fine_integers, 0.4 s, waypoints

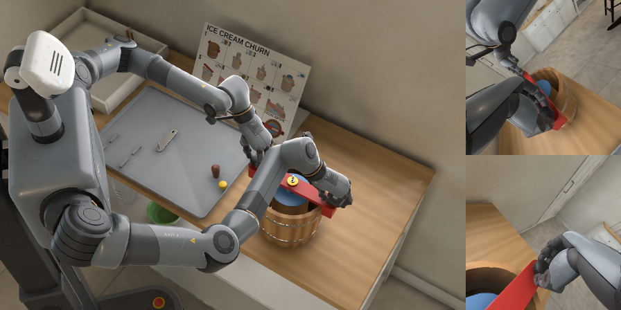R 702 -48 233, 0 2 -100, 86 -51 -1, 24, tips 16 25 123, 25 66 124, 6 65 124, -13 41 58. L 529 134 240, 0 2 -100, -52 86 1, 23, tips 18 -26 123, 25 -65 124, 6 -67 124, -13 -41 58. Base. Camera 260 -834 1572, 13 59 -79, 97 -23 -2
70184,-4782,23329,-27189,-15414,-77,2396,1605,2509,12330,2527,6629,12443,560,6482,12403,-1336,4099,5804,52891,13356,24036,-8392,30191,225,2334,1815,-2607,12335,2520,-6532,12382,560,-6650,12424,-1337,-4113,5813,0,0,0

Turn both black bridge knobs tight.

70425,-4634,23329,-26397,-16818,47,2785,1578,2273,12354,2528,6786,12439,560,6643,12406,-1318,4002,5920,53196,13551,23728,-9960,29776,193,2699,1785,-2339,12365,2521,-6645,12390,560,-6763,12423,-1319,-4016,5929,-1,0,-4
